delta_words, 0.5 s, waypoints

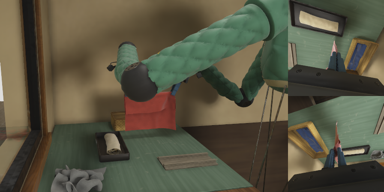R 149 232 1369, -40 92 1, 20 10 -98, 11. L -81 231 1315, -2 99 10, -22 -10 97, 2. Base. Camera 467, 0 18 98, 100 -1 0

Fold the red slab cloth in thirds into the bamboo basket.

R left 8 up 22 away 33 tipaway 1 tipleft 2 close 2 L left 8 up 19 away 34 tipaway 1 tipleft 1 open 1 B500500500
